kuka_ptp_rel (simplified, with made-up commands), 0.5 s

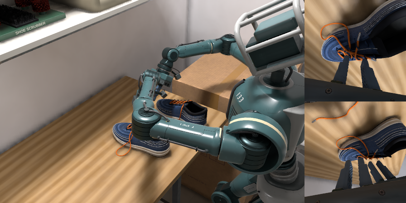R joints 88 48 -87 97 104 -58 -17, 523 -110 162, 19 58 -80, -89 44 10, 14. L joints 94 11 -95 82 77 -92 110, 525 28 129, 25 18 -95, -62 79 -1, 25. Torso joints 373. Base. Camera 24 884 919, 37 -73 -57, -90 -43 -3

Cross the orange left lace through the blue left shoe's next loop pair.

R: PTP_REL {A1 0.07, A2 0.01, A3 0.06, A4 -0.04, A5 0.10, A6 -0.11, A7 -0.03}
L: PTP_REL {A1 -1.53, A2 13.76, A3 2.21, A4 11.47, A5 0.49, A6 16.49, A7 -35.82}
L: GRIP(61.8)
SET_torso({t1 -1.0})
